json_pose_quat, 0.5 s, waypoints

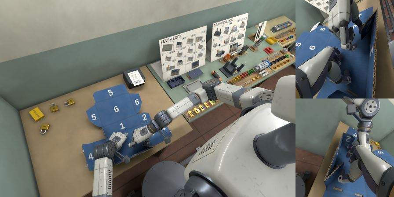R 344 95 30, -9 21 -97, 38 91 16, 29, tips 16 17 107, 16 77 108, 6 44 74, -10 40 66, -21 39 59. L 416 157 -1, -3 -1 -100, -37 93 0, 28, tips 16 -17 107, 16 -77 107, 6 -44 74, -10 -40 66, -21 -39 60. Base. Camera 197 306 934, 32 -43 -84, -67 -73 12
{"right": {"position": [0.344, 0.095, 0.030], "rotation": [0.063, -0.186, -0.976, -0.096], "gripper": 0.029, "thumb": [0.016, 0.017, 0.107], "index": [0.016, 0.077, 0.108], "middle": [0.006, 0.044, 0.074], "ring": [-0.010, 0.040, 0.066], "little": [-0.021, 0.039, 0.059]}, "left": {"position": [0.416, 0.157, -0.001], "rotation": [0.014, 0.189, -0.982, 0.003], "gripper": 0.028, "thumb": [0.016, -0.017, 0.107], "index": [0.016, -0.077, 0.107], "middle": [0.006, -0.044, 0.074], "ring": [-0.010, -0.040, 0.066], "little": [-0.021, -0.039, 0.060]}, "base": [0.000, 0.000, 0.000]}

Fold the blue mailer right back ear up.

{"right": {"position": [0.362, 0.010, 0.074], "rotation": [-0.003, -0.311, -0.948, -0.070], "gripper": 0.028, "thumb": [0.016, 0.018, 0.107]}, "left": {"position": [0.414, 0.157, -0.015], "rotation": [0.019, 0.188, -0.982, 0.003], "gripper": 0.031, "thumb": [0.016, -0.016, 0.107], "index": [0.015, -0.081, 0.110]}}
